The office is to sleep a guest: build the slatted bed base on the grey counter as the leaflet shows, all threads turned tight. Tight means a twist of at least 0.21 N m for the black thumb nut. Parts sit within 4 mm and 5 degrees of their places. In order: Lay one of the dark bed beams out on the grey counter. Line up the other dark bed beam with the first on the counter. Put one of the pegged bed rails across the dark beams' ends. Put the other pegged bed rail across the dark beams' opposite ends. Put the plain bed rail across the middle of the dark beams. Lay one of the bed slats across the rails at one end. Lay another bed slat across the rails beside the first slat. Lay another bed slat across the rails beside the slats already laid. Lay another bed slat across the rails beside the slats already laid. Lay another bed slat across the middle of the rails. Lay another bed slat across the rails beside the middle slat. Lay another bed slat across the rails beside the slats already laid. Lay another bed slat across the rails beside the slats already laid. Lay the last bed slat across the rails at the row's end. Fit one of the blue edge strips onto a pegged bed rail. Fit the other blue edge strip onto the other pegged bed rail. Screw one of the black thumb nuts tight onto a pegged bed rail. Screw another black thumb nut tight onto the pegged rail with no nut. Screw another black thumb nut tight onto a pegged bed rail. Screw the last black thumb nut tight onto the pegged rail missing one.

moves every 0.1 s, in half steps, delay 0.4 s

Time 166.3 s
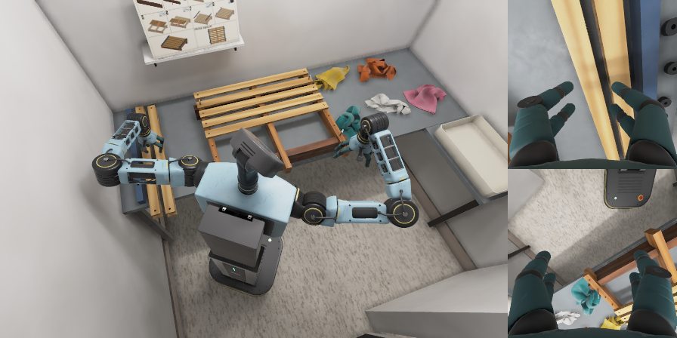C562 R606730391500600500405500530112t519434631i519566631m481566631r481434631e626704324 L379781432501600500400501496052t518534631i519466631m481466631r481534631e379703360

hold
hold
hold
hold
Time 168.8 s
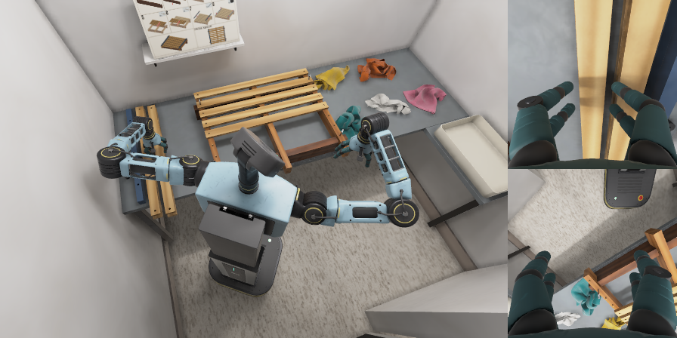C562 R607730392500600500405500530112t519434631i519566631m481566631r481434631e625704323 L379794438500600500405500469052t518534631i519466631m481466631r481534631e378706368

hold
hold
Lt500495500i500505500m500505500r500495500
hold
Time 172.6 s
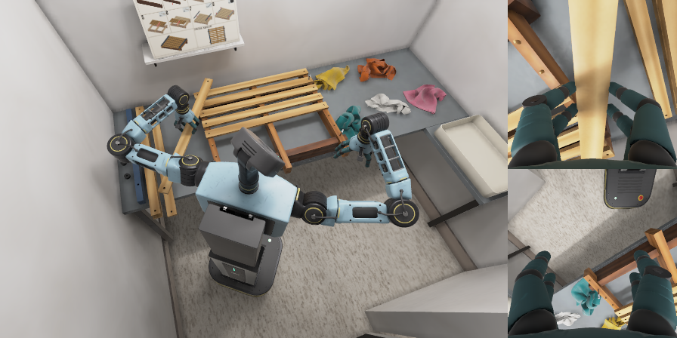C562 R607730392500600500405500530112t519434631i519566631m481566631r481434631e625704323 L428759448499600500403499523039t518527630i519473631m481472631r481527631e381714390

L644498516500540498500
L643496514500540498500e610512587
L644496516502540498500e616498578
L644496516502540498500e617480568
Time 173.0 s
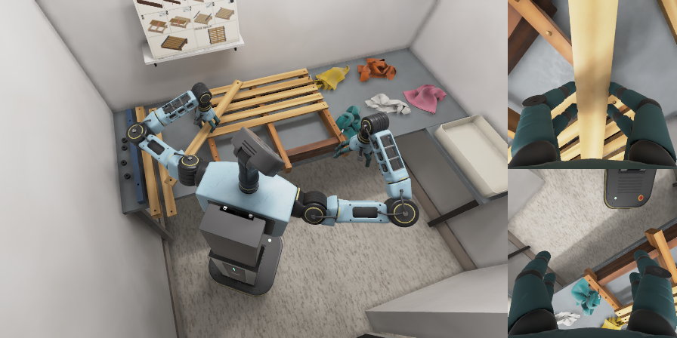C562 R607730392500600500405500530112t519434631i519566631m481566631r481434631e625704323 L452759452499600499410499544039t518527630i519473631m481472631r481527631e392721409

L644498516502540498500e619476558
L642500518502540498500e628480548
L642506518502540500500e633484537
L640518520502540498500
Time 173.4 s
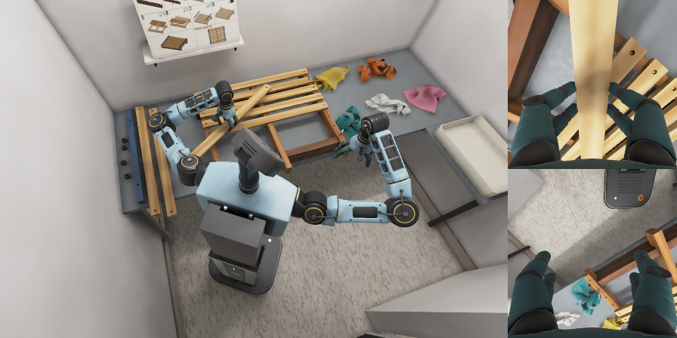C562 R607730392500600500405500530112t519434631i519566631m481566631r481434631e625704323 L475759455499600499422500563039t518527630i519473631m481472631r481527631e409724424

L638528520500540498500
L632538521500540498500
L622548521502538498500
L602548518502532498500
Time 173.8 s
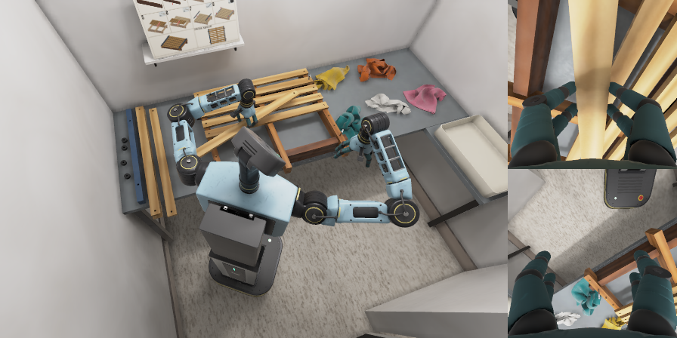C562 R607730392500600500405500530112t519434631i519566631m481566631r481434631e625704323 L499759458498600499438500579039t518527630i519473631m481472631r481527631e429721433

L575546515502526498500
L544536510
L519528505502508498500
L503520504
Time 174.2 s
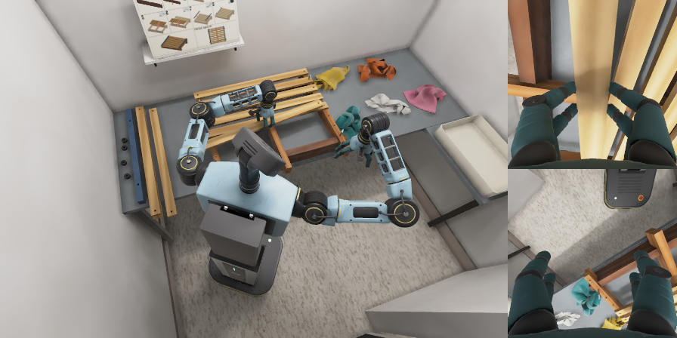C562 R607730392500600500405500530112t519434631i519566631m481566631r481434631e625704323 L521765462498600498457501590039t518527630i519473631m481472631r481527631e452721435

hold
L496506501
hold
hold
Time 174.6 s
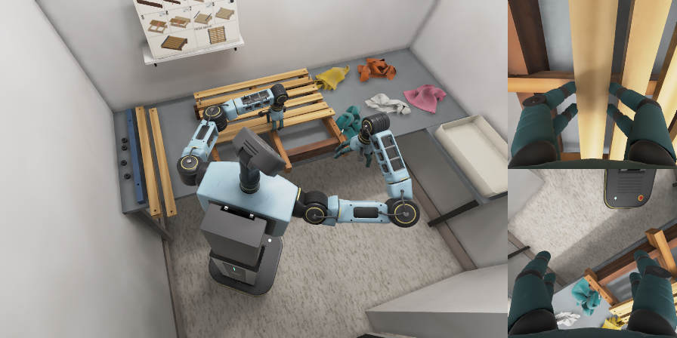C562 R607730392500600500405500530112t519434631i519566631m481566631r481434631e625704323 L532772464498600499468501595039t518527630i519473631m481472631r481527631e463723433

hold
hold
hold
hold
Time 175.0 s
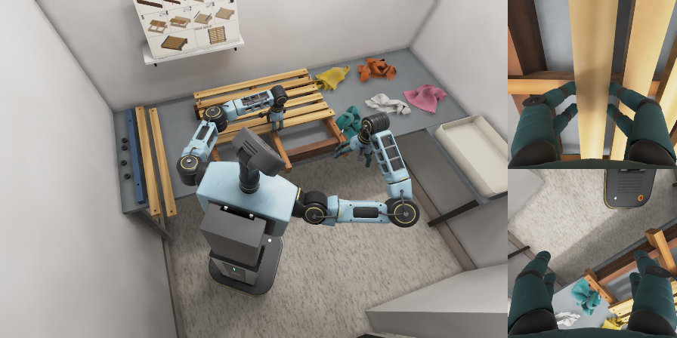C562 R607730392500600500405500530112t519434631i519566631m481566631r481434631e625704323 L532774464498600499468500595039t518527630i519473631m481472631r481527631e463724433

L493496497
hold
Lt500481495i500532487
L496498499
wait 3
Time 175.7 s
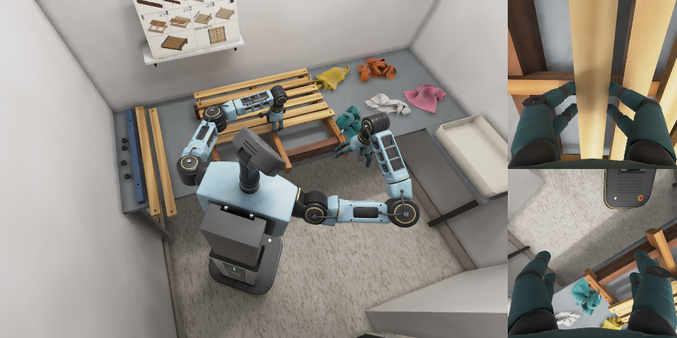C562 R607730392500600500405500530112t519434631i519566631m481566631r481434631e625704323 L531774464498600499468500595039t518527630i519473631m481472631r481527631e462724433

L496500499
L496502499
L496506499
L498508498
L498510498
L498510498
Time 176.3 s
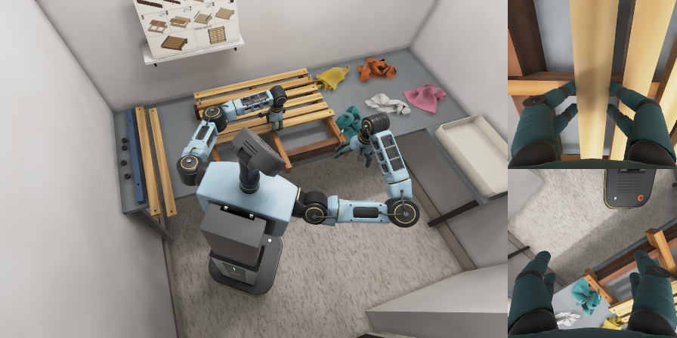C562 R607730392500600500405500530112t519434631i519566631m481566631r481434631e625704323 L531774464498600499468500595039t518527631i519473631m481473631r481527631e462724433

L498510498
L498508498
L498508498
L498508498
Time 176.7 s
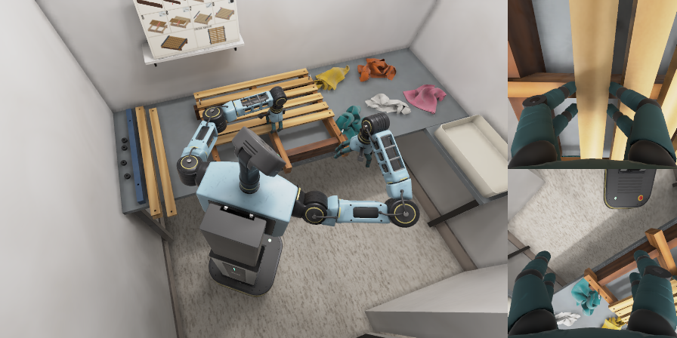C562 R607730392500600500405500530112t519434631i519566631m481566631r481434631e625704323 L531776464498600499468500595039t518527631i519473631m481473631r481527631e462724433

L498510498
L497510496502500498500
L495512497t500486497i500524492m500524492r500477493
L496508499502500498500t500495499i500508498m500508498r500492498
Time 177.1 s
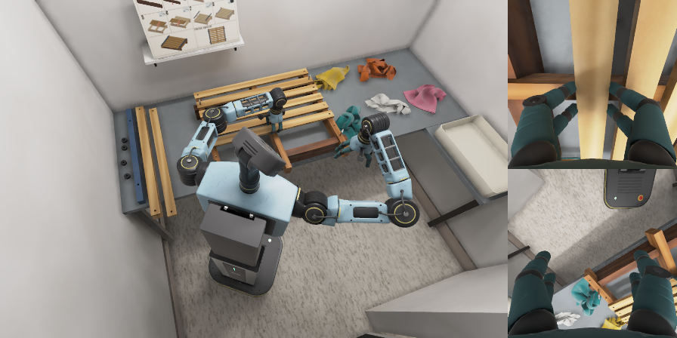C562 R607730392500600500405500530112t519434631i519566631m481566631r481434631e625704323 L531777464498600499468500595039t518527631i519473631m481473631r481527631e462725433

L496504499502500498500t500501500i500499500m500499500r500501500
Lt500503500i500497500m500497500r500503500
Lt500505500i500495500m500495500r500504500
Lt500506500i500493500m500493500r500506500
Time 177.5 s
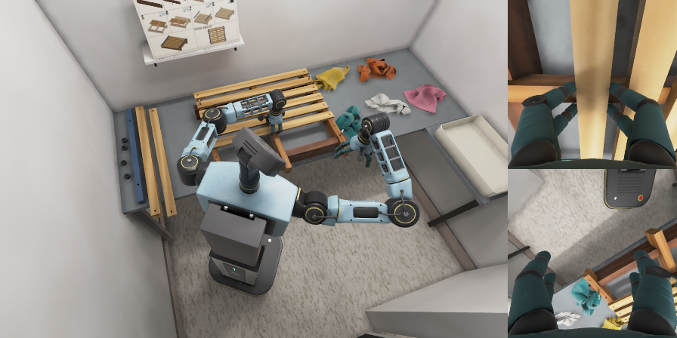C562 R607730392500600500405500530112t519434631i519566631m481566631r481434631e625704323 L531779464499600500468500595039t518528631i519473631m481473631r481528631e462726433

Lt500506500i500492500m500493500
Lt500505500i500492500m500493500
Lm500494500r500503500
Li500495501m500495501r500503501
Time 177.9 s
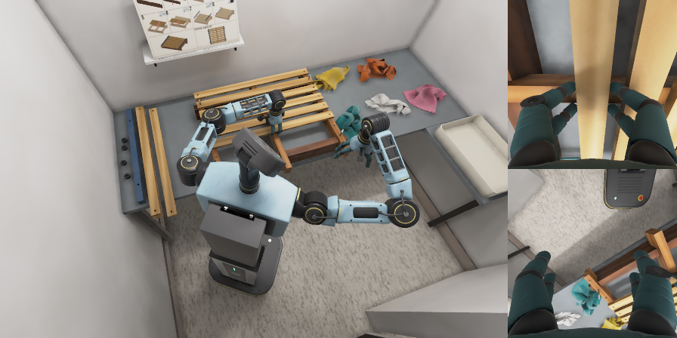C562 R607730392500600500405500530112t519434631i519566631m481566631r481434631e625704323 L531779464500600500468500595044t518531631i519470631m481470631r481531631e461727433

hold
Lt500498500i500502500m500503500r500497500
Lt500494500i500510499m500510499r500491499
Lt500489499i500517498m500517498r500484498
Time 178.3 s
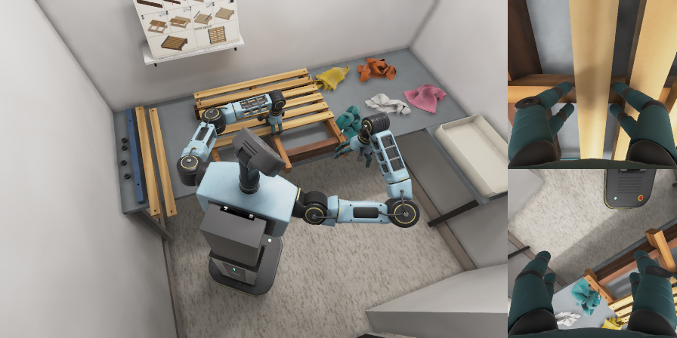C562 R607730392500600500405500530112t519434631i519566631m481566631r481434631e625704323 L531779464500600500468500595058t518537631i519463631m481463631r481535631e461727433

Lt500500501i500501500m500500501r500501500
L496490499t500504501i500495501r500507501
L496468501t500506501i500492501m500492501r500508501
L490446499500498500500t500504500i500496500m500493500r500504500e495472505
L477432495500492500500t500501500i500499500m500498500r500501500e483466509
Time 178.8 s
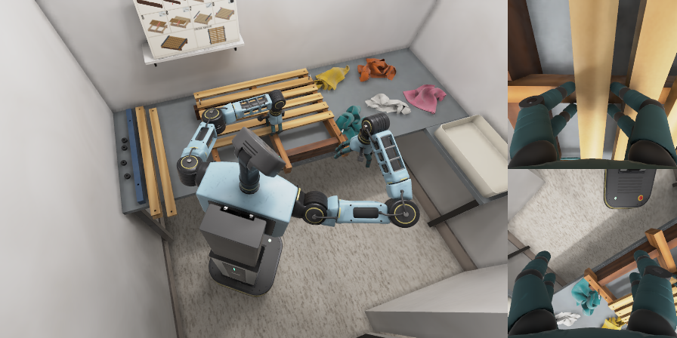C562 R607730392500600500405500530112t519434631i519566631m481566631r481434631e625704323 L531779464500600500468500595043t518530630i519471630m481471630r481529630e461727433

L448434489500484500500t500499500
L415440484500476500500m500501500r500499500
L384452480498468500500t500498500i500504500m500504500r500496500
L365466477498464500500t500494499i500510499m500510499r500490499
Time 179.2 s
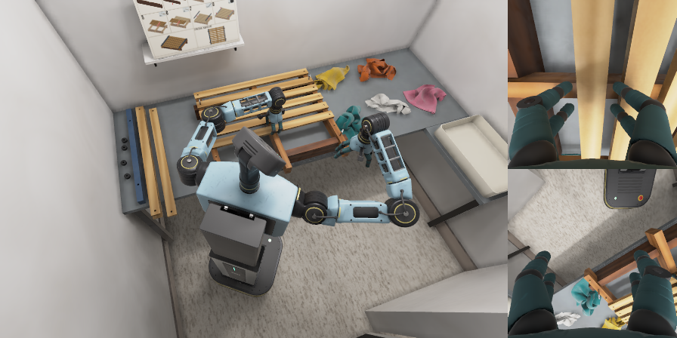C562 R607730392500600500405500530112t519434631i519566631m481566631r481434631e625704323 L531774464500600500468500595056t518536631i519464631m481464631r481536631e460725433

L355480474498462500500t500497500i500503500m500503500r500497500
L353490473498462500500t500501500i500498500m500499500r500502500e359500478
L351498473498462502500m500496500e364500467
L351504473498462502500
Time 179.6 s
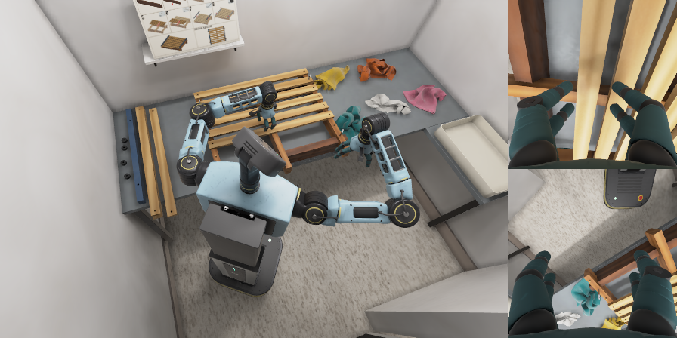C562 R607730392500600500405500530112t519434631i519566631m481566631r481434631e625704323 L518765462501600501455500589052t518534631i519466631m481466631r481534631e449722435

L351508473498462502500
L351510473498462502500
L351514473496462501500
L353514475498462500500
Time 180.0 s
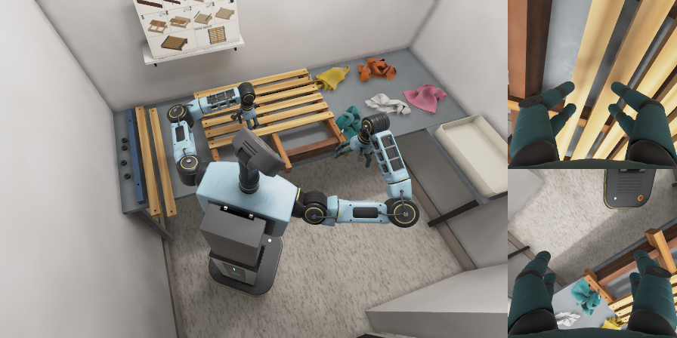C562 R607730392500600500405500530112t519434631i519566631m481566631r481434631e625704323 L495763458501600501438500578050t518534631i519467631m481467631r481533631e426722432

L353518475498462500500
L353518473498462502500
L353520473498462502500
L353522473498462502500
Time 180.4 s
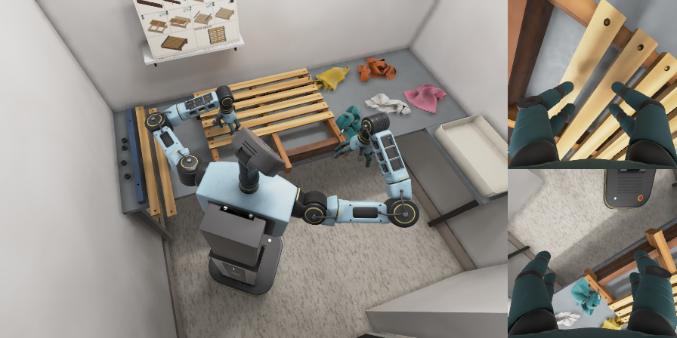C562 R607730392500600500405500530112t519434631i519566631m481566631r481434631e625704323 L474765454501600501424500565052t518534631i519467631m481466631r481534631e405722422

L355524474498462502500
L357526474498462502500
L359530474500462502500
L359534474500462502500
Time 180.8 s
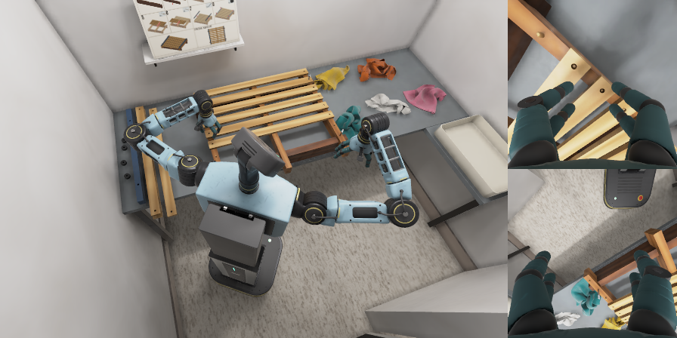C562 R607730392500600500405500530112t519434631i519566631m481566631r481434631e625704323 L447768450501600501411500546052t518534631i519466631m481466631r481534631e388720405

L359536474500464502500e480474406
L359538474500464500500
L361540474500464500500
L361542474500462502500
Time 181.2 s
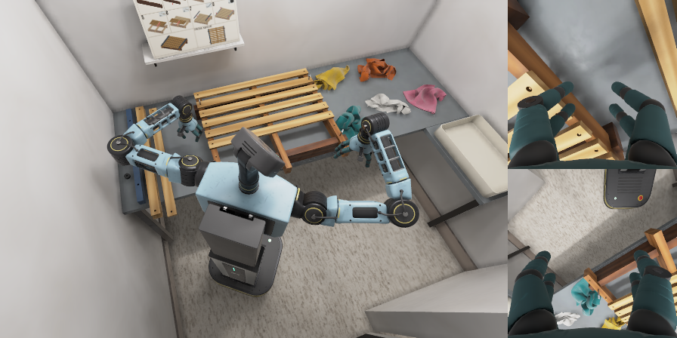C562 R607730392500600500405500530112t519434631i519566631m481566631r481434631e625704323 L424773446500600500403500526052t518534631i519466631m481466631r481534631e380714386

L361544474500462502500
L361542476500462502500
L363542475500464502500
L365540475500464502500e500502486
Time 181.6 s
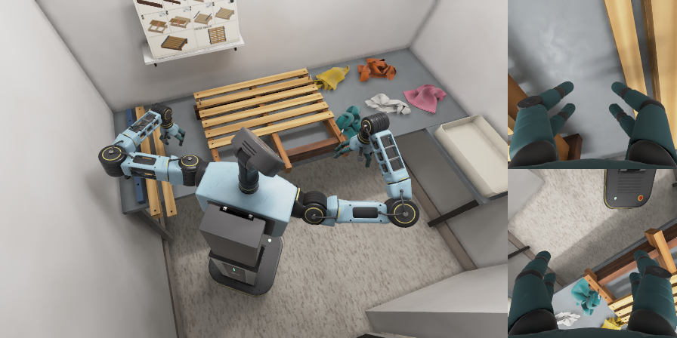C562 R607730392500600500405500530112t519434631i519566631m481566631r481434631e625704323 L402779442501600500400501505052t518534631i519466631m481466631r481534631e377710372

L377536477500468502500e499508494
L396530481500472502500
L427524484500480502500
L460522492
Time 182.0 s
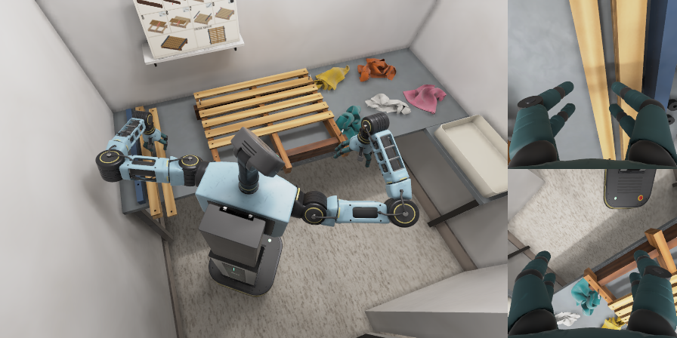C562 R607730392500600500405500530112t519434631i519566631m481566631r481434631e625704323 L379787438501600500401501484052t518534631i519466631m481466631r481534631e377707366

L483518496
L496514499
hold
hold
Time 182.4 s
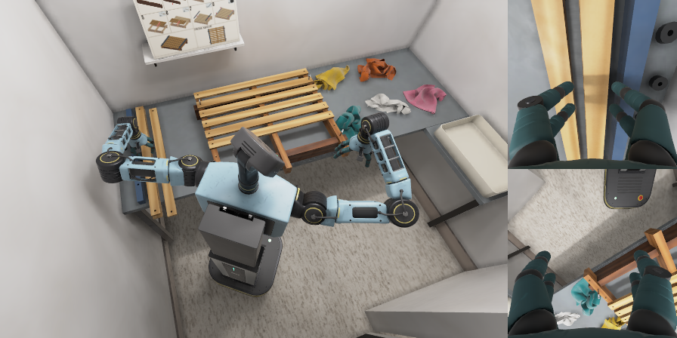C562 R607730392500600500405500530112t519434631i519566631m481566631r481434631e625704323 L363792435501600500405501470052t518534631i519466631m481466631r481534631e377708365

L502500498
hold
hold
hold
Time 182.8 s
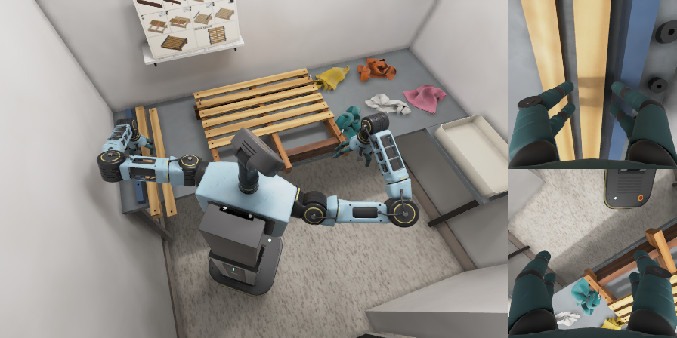C562 R607730392500600500405500530112t519434631i519566631m481566631r481434631e625704323 L362794435500600500405500469052t518534631i519466631m481466631r481534631e377709366

hold
hold
L502498498
L504498497
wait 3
L502514500
L502528500
L502540500
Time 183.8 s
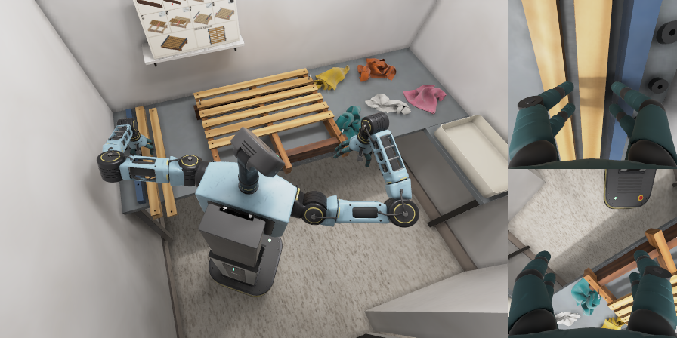C562 R607730392500600500405500530112t519434631i519566631m481566631r481434631e625704323 L362794435500600500405500469052t518534631i519466631m481466631r481534631e377709366

L502542500
L502530498
hold
hold
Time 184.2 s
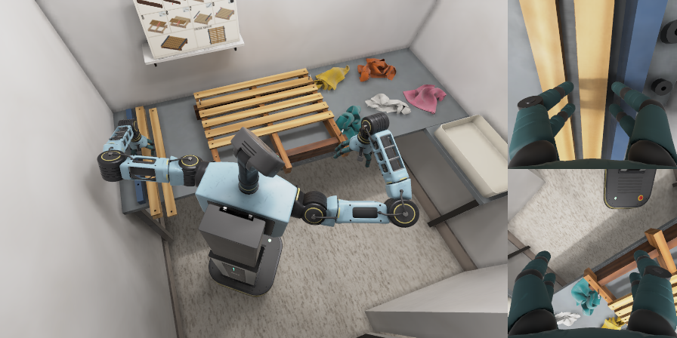C562 R607730392500600500405500530112t519434631i519566631m481566631r481434631e625704323 L363797435500600500405500469052t518534631i519466631m481466631r481534631e377709367

L500500498t500495500i500505500m500505500r500495500
hold
Lt500495500i500505500m500505500r500495500
Lt500500499i500505500m500505500r500495500
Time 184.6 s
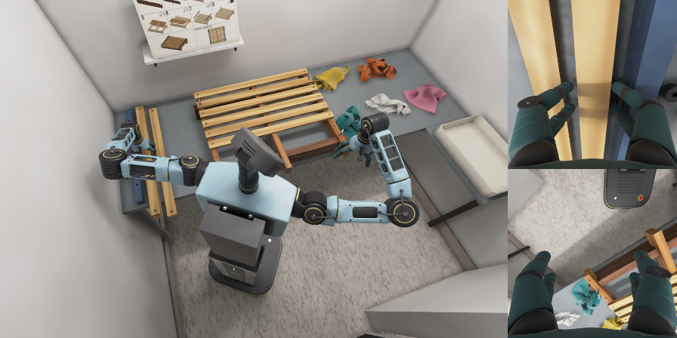C562 R607730392500600500405500530112t519434631i519566631m481566631r481434631e625704323 L363801435500600500405500469052t518534631i519466631m481466631r481534631e377710369

Lt500499500i500501500m500502500r500498500
Lt500488497i500517496m500517496r500483496
Lt500476493i500534487m500534487r500466487
Lt500469487i500544477m500544477r500456477
Lt500473489i500541479m500541479r500459479
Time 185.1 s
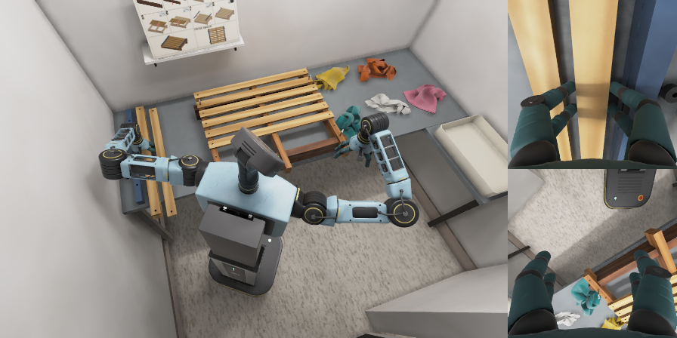C562 R607730392500600500405500530112t519434631i519566631m481566631r481434631e625704323 L363802435500600500405500469043t518530631i519471631m481471631r481530631e377710369

Lt500475491i500538482m500538482r500463482
Lt500477492i500536484m500536484r500465484
Lt500478493i500534485m500534485r500466486
Lt500479493i500533486m500533486r500467486
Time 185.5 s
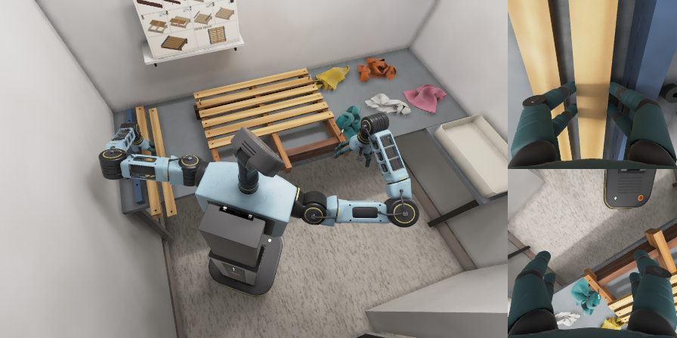C562 R607730392500600500405500530112t519434631i519566631m481566631r481434631e625704323 L363802435500600500405500469038t518527630i519473631m481473631r481527631e377710369

Lr500468487
Lt500480494i500532487m500532487
L504486499r500469488
L512462498500504500500
L530434500500510500500
L555408500500516500500
L579394503500524500500
L597390502500528500500e503486467
L607394503500532500500e503490477
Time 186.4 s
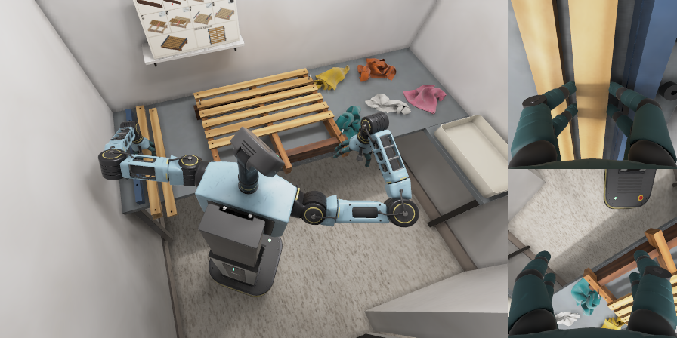C562 R607730392500600500405500530112t519434631i519566631m481566631r481434631e625704323 L364799435500600500405500470039t518527630i519472631m481472631r481527631e377710369

L614400504500534500500e501500490
L620408505500536500500
L626414506500536500500
L632426505498536498500
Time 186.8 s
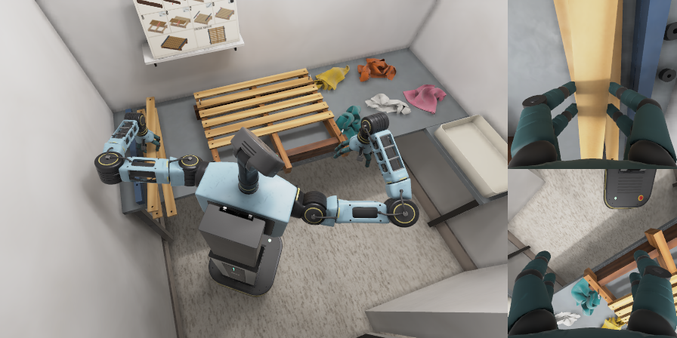C562 R607730392500600500405500530112t519434631i519566631m481566631r481434631e625704323 L376783436500600500402500482039t518527630i519472631m481472631r481527631e378706363

L636436507498536498500
L642448506498538498500
L647460507500538498500
L649472507500538498500
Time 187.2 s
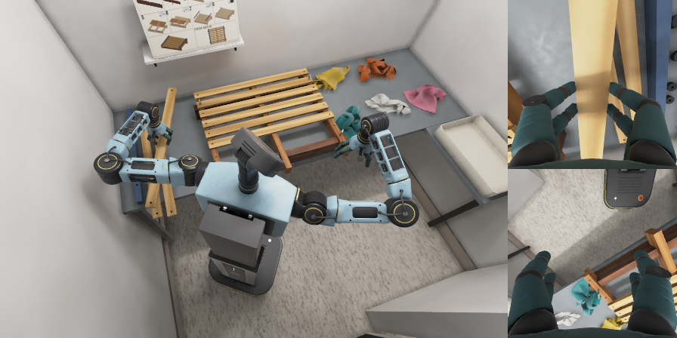C562 R607730392500600500405500530112t519434631i519566631m481566631r481434631e625704323 L395768437499600500400499502039t518527630i519472631m481472631r481527631e378706362

L651482509500538498500
L651488509500538498500
L653492508500538498500
L653492508500538498500
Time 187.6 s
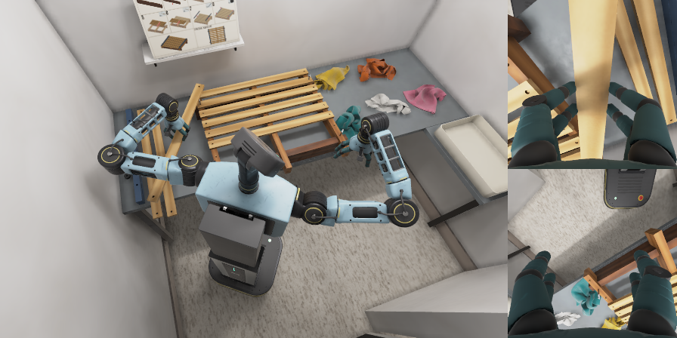C562 R607730392500600500405500530112t519434631i519566631m481566631r481434631e625704323 L418760439499600500402499522039t518527630i519472631m481472631r481527631e377708372

L651492509500538498500e580542636
L651490509500538498500e598536631
L650490507500538500500e609528622
L650490507500538500500e619522610
